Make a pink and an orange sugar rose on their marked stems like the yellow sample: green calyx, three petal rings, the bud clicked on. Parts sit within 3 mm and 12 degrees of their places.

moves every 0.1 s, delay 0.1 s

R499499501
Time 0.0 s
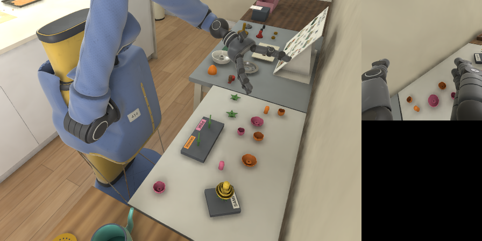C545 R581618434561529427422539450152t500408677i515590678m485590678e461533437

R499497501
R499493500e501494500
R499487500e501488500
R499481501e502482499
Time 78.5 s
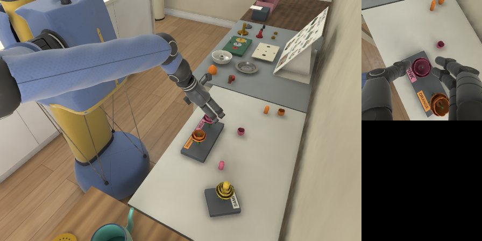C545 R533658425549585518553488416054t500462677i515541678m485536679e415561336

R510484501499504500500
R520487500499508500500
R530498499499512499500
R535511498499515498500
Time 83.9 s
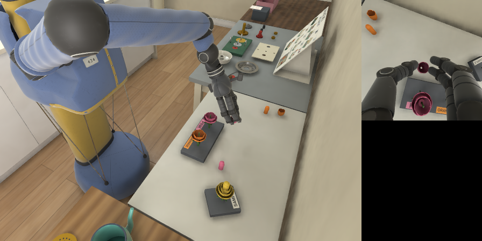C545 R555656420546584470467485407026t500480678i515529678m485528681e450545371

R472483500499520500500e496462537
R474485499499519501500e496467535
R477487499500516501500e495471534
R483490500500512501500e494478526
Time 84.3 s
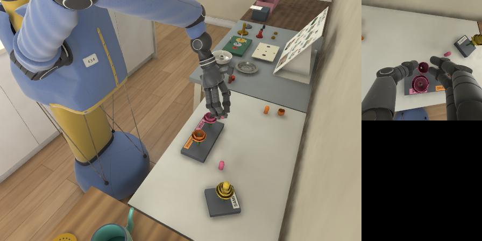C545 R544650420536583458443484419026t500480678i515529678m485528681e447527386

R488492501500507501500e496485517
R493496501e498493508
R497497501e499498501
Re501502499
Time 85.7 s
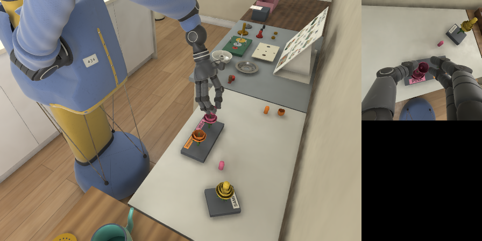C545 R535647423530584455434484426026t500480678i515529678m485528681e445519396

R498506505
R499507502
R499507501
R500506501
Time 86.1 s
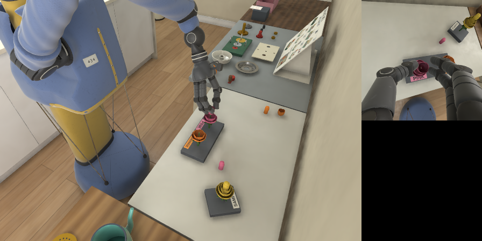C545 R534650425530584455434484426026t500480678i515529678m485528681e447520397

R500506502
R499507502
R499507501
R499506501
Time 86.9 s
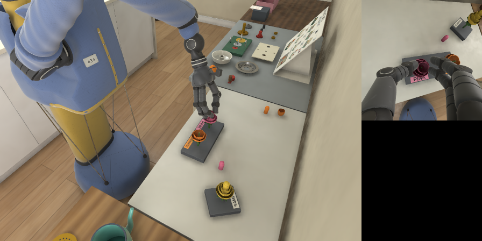C545 R534656425530584455434484426026t500480678i515529678m485528681e450523397

hold
hold
Rt500502500m500497499
Rt500499500m500499500
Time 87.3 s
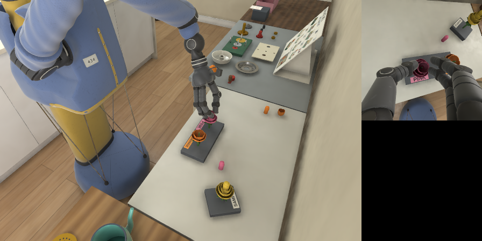C545 R534656425530584455434484426026t500480678i515529678m485528681e450523397

Rt500498500i500502500m500501500
Rt500497500i500503500m500503500
Rt500497500i500505500m500504500
Rt500489499i500508500m500506499
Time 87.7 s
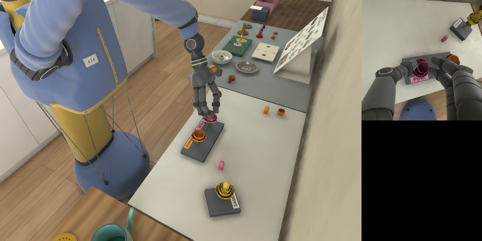C545 R534656425530584455434484426031t500477678i515531679m485530681e450523397

Rt500491499i500504500m500502498
Rt500494499i500499500m500499498
R500497502t500499499i500495499m500497498
R501492502i500493500
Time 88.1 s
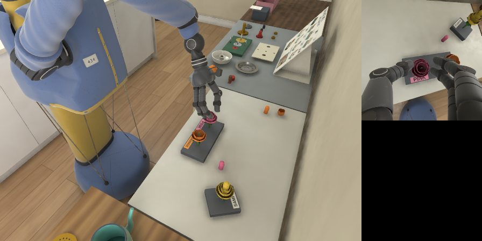C545 R534656425530584455434484426042t500468677i515535679m485532679e450523397

R503486503t500501500i500495500
R512484506500496500500i500497500m500499500e497495504
R523487509500491500500m500499500
R535496512499487499500
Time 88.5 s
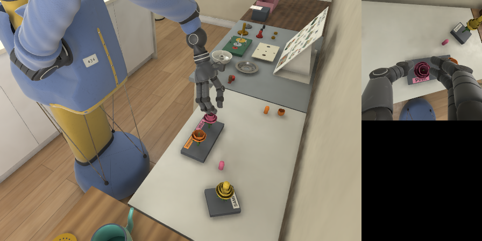C545 R538650427532584456437484424038t500469677i515529678m485530678e448521398

R543505514500485499500
R547510516500484499500
R548510516500483499500e518517501
R547509517500482499500
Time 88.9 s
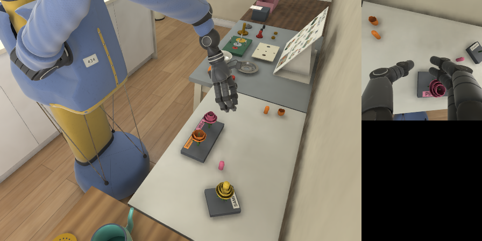C545 R557653433541584464455483412037t500470677i515529678m485529678e454525399

R547508517500482499500
R548510517500483499500
R549510516500483498500
R548510516501482498500
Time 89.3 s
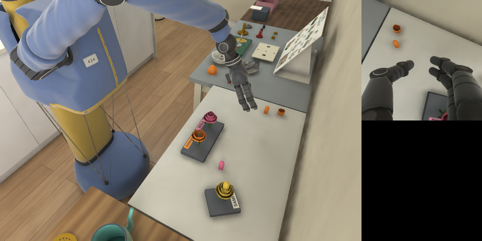C545 R578657439548584474479483404037t500470677i515529678m485529678e461532400

R548510516501482499500e518523501
R547510516500482499500
R546509517500483498500
R542508515501485498500
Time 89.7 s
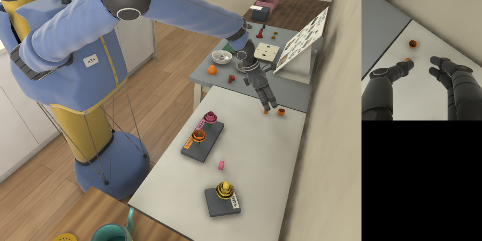C545 R599662446553584487504483402037t500470677i515529678m485529678e469541403

R537507513501487499500
R530506510500489499500
R524504509500491498500
R516503507
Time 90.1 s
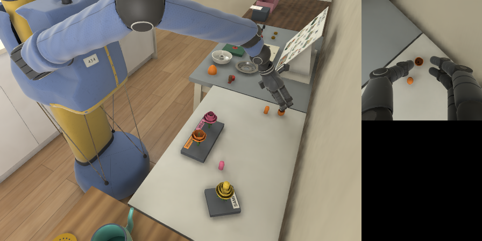C545 R614665451555583497521483404037t500470677i515529678m485529678e476550406

R510501505
R505500504
R503499502
hold
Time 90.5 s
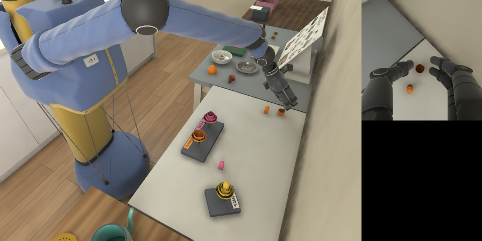C545 R618666453556583499523483404037t500470677i515529678m485529678e478553407

hold
hold
R499499502
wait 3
R499505501
R498512501
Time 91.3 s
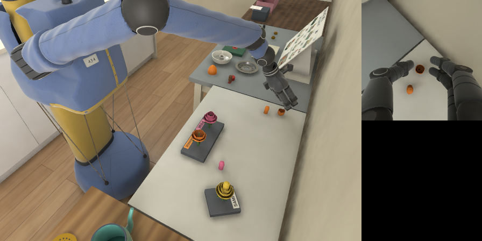C545 R619666453556583499523483404037t500470677i515529678m485529678e479553407

R498518501
R499518501
R499515501
R499510501
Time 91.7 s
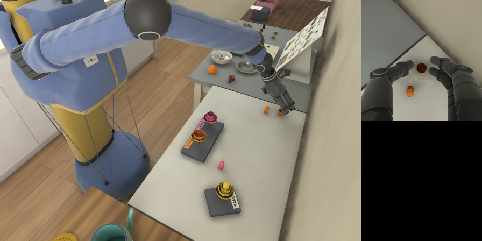C545 R618673453556583499523483404037t500470677i515529678m485529678e480557407

hold
hold
hold
Rt500502501m500498501
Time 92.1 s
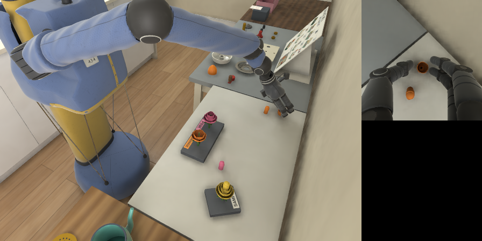C545 R618676452556583499523483404037t500470677i515529678m485529678e481558406

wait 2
Rt500502501m500498501
Rt500502501
Rm500498501
Rt500503500
Rt500504500m500498500
Rm500497500
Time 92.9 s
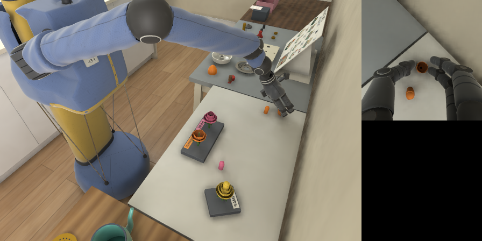C545 R618676452556583499523483404031t500474679i515529678m485526680e481558406

Rt500504500
Rt500504499m500497500
Rt500505499
Rt500506498m500496499
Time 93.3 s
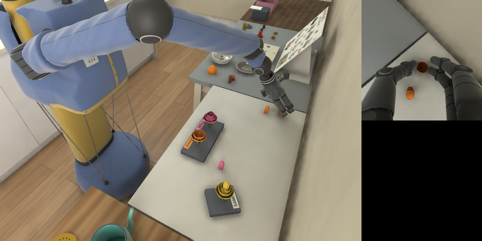C545 R618676452556583499523483404027t500478679i515529678m485525681e481558406

R499492501t500506498
R496484500t500506498
R489477496500502501500
R481474490500505501500
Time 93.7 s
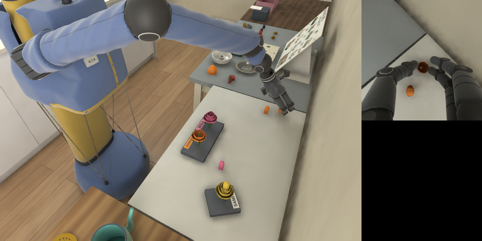C545 R617672452556583499523483404025t500480678i515529678m485526681e480556406

R469478483500508500500
R459484478500510500500e478478482
R454487475500512500500
R454488475499512501500
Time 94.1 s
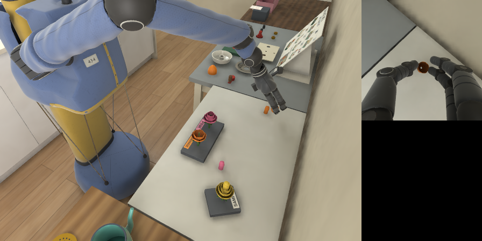C545 R603664443556582492511484402025t500480678i515529678m485527681e471546400

R453489475499512501500e479496469
R453489474500512501500e479499466
R453489472500512501500
R454488474499512501500
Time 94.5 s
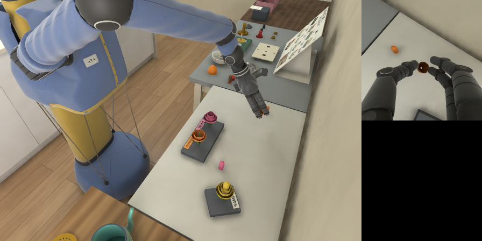C545 R583659431554582483493484402025t500480678i515529678m485527681e460541387

R453488476499512501500
R453488475500512501500
R453488474500512501500e474486486
R454489474499512501500e474486488
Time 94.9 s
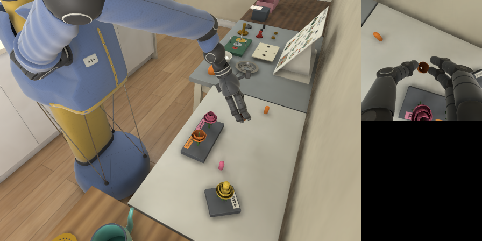C545 R563654420550582474476484404025t500480678i515529678m485527681e448534379

R454489475499512501500e474487488
R454489475500512502500e474488488
R458489476500511502500
R463490479499510501500
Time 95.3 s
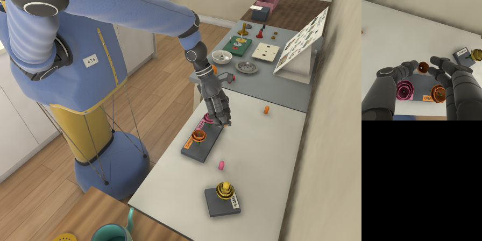C545 R543650408545583466461484409025t500480678i515529678m485527681e436528373

R469493483499508501500
R474494486499506501500
R482495491500504501500
R488496495
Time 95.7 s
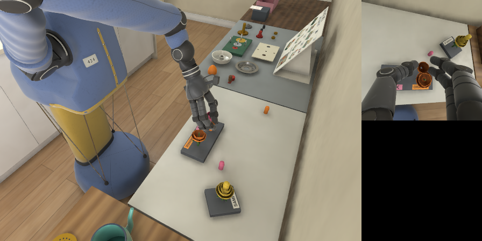C545 R530647400541583462452484414025t500480678i515529678m485527681e427525369

R494497498
R497498499
hold
hold
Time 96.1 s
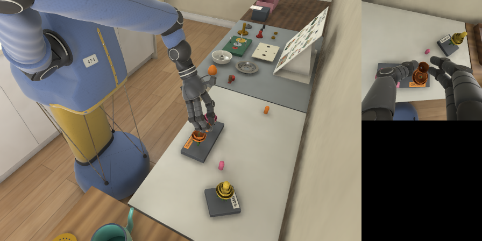C545 R528647399540583461451484414025t500480678i515529678m485527681e424524367

hold
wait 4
R492500504e498498500
R485501506
R483502507
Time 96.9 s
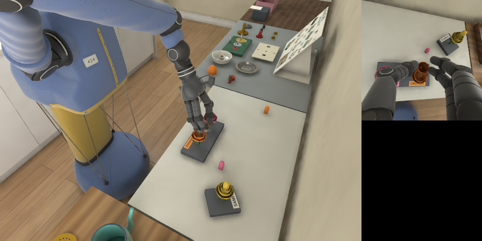C545 R526647399540583461451484414025t500480678i515529678m485527681e423524368

R487504505
R493506504
R498507502
R499507502
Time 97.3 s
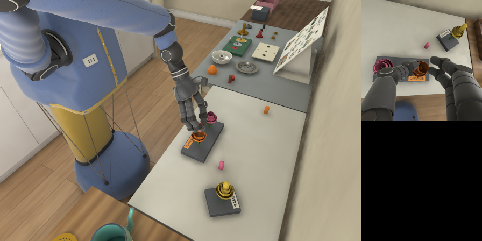C545 R522650401540583461451484414025t500480678i515529678m485527681e423523367

R499507502
R499507502
R500507501
R500506501
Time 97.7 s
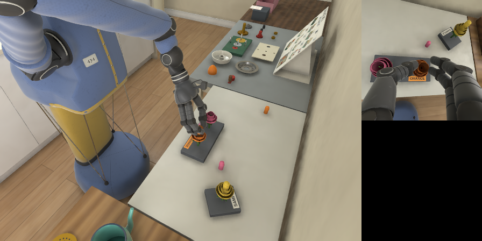C545 R522653401540583461451484414025t500481678i515529678m485527681e425525367

R499505501
hold
R499500502
hold
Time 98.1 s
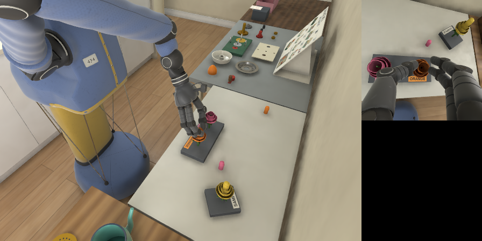C545 R521655401540583461451484414025t500481678i515529678m485527681e426527366

hold
R500499501t500502500m500496499
Rt500501500m500499500
Rt500499500i500501500m500501500
Rt500498500i500503500m500502500
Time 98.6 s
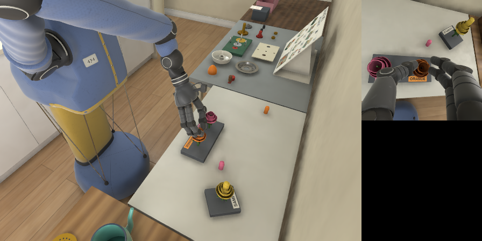C545 R522655401540583461451484414026t500480678i515529678m485527681e426527366

Rt500497499i500504500m500503499
Rt500496499i500505500m500504499
Rt500490499i500506500m500504498
Ri500502500m500501499
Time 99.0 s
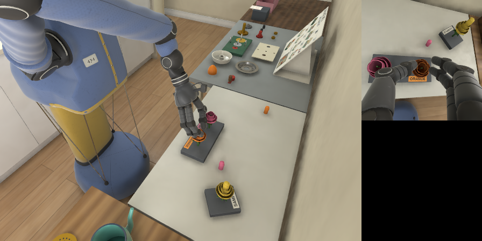C545 R522655401540583461451484414032t500477677i515533678m485530681e426527366

Rt500495500i500498500m500499499
R500497501i500495500m500498499
R500492501i500494500m500498499
R502487499m500498499e492496499
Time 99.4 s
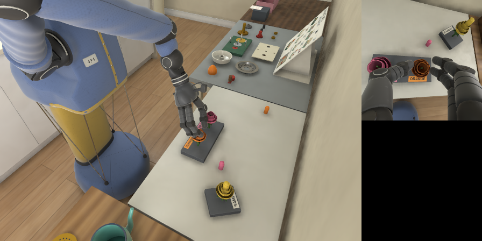C545 R522655401540583461451484414041t500469677i515533678m485531679e426527366

R507487491502499500500e486501490
R514491482505498501500
R520501474507497502500e484528463
R522510471508496502500e488545454
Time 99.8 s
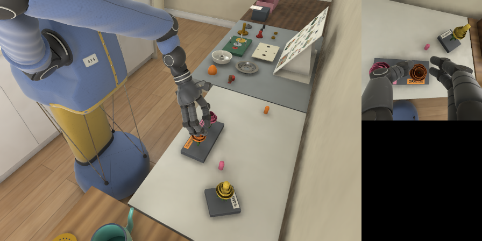C545 R525651397540584465453486413038t500469677i515529678m485529678e421527362

R522514471508496501500
R519512475508496501500
R515508482506497501500
R512505486504498500500
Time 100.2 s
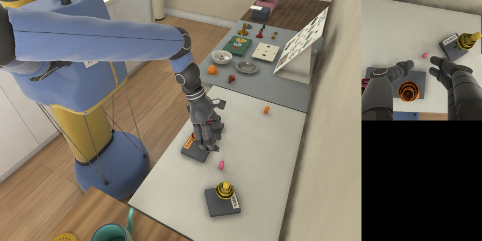C545 R534657385539589478458496409038t500469677i515529678m485529678e417542347

R509504490503498500500
R505503494
R502501498
R501500499
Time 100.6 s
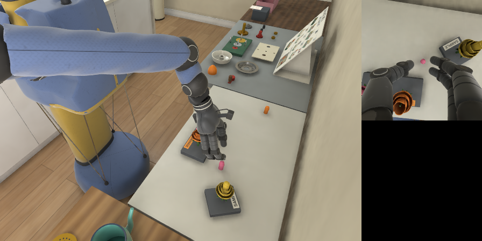C545 R538659380538591483460500408038t500469677i515529678m485529678e416547344

hold
hold
hold
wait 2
R502503500503500506500t500506500i500494500m500495500
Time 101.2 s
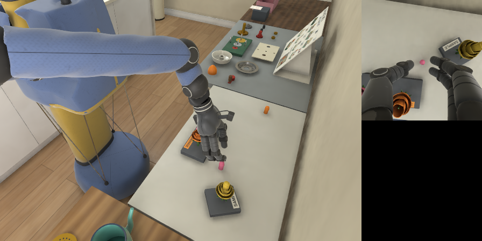C545 R539660379539591483460500408038t500469677i515529678m485529678e416548343

R505508499506500512500
R507512499507500515500m500495500
R507511499506500516500t500504498i500497499m500497499
R505511499507500516500t500501500i500499500m500498500e535505518
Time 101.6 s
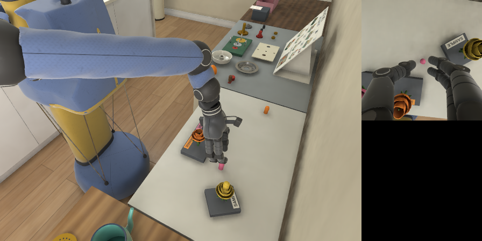C545 R540663378525596489460500408027t500475677i515524678m485525678e423549346

R504511500507500516500
R503513501505500512500
R502515501503500508500
R500513500501500504500
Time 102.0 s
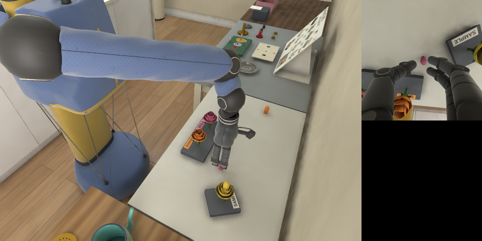C545 R542669378504600499460500408025t500476677i515523678m485523678e436552353

R499510501
R499505501
hold
hold
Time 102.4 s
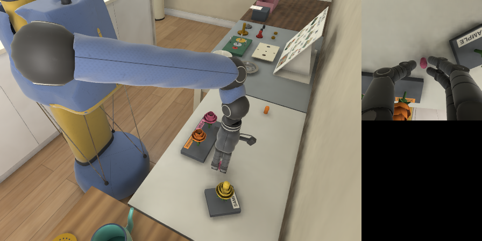C545 R542674378500600500461500408025t500476677i515523678m485523678e439554354

hold
Rt500506500i500495500m500495500
hold
Rt500506500i500494500m500495500
Rt500506500i500494500m500495500
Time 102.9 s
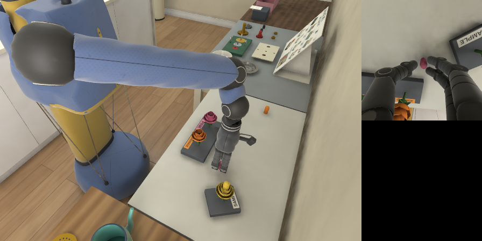C545 R542674378500600500461500408018t500480677i515520678m485520678e439554354

Rt500506500i500494500m500495500
Rt500506500i500494500m500495500
Rt500501500i500499500m500498500
Rt500505497i500497498m500497498
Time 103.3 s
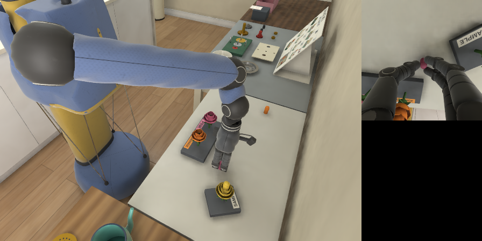C545 R542674378500600500461500408007t500485678i515515679m485515679e439554354

Rt500508496i500494497m500494497
Rt500511495i500492497m500492497
hold
hold
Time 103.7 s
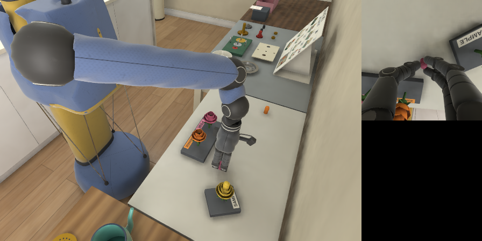C545 R542674378500600500461500408005t500487676i515514678m485515678e439554354

R500491502
R499484504
R498476509
R496472516
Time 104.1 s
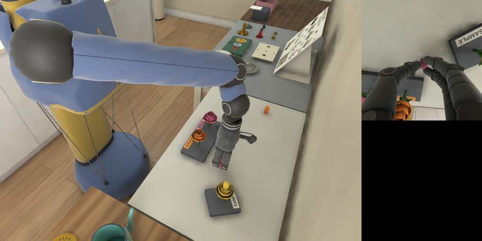C545 R542671378500600500461500408005t500487676i515513678m485515678e438553354

R494472528
R491474538
R490475544
R489477546e502486512
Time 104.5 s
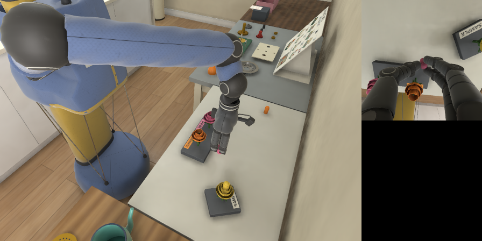C545 R540660389501600500460500408005t500487676i515513678m485515678e437547357

R489477546e503486514
R489478545e504488513
R491480540
R492482536
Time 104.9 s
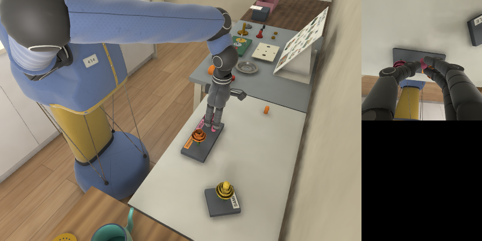C545 R535651408500600499461500408004t500487676i515513678m485515678e437540363

R493486529
R494488524
R496491517e501493508
R498493512e500490509
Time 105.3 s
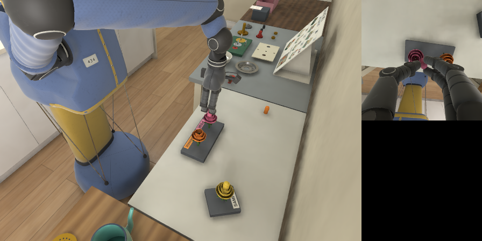C545 R532645420500600500460500408004t500487676i515513678m485514678e438536367

R499496507e499490508
R498498504e498493506
R499498502e499497503
hold
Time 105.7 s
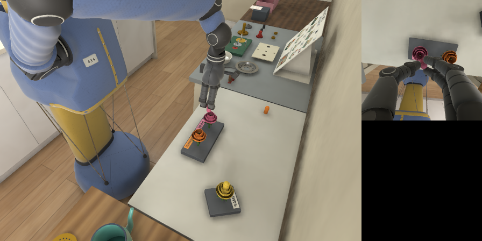C545 R531644424500600500461500408004t500487676i515513678m485514678e437531371

hold
hold
hold
R503502503
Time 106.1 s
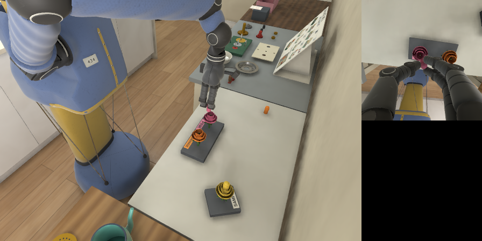C545 R531643424500600500461500408004t500487676i515513678m485514678e437531371

R506505505m500492497
R507507506
R505507505
R502507503
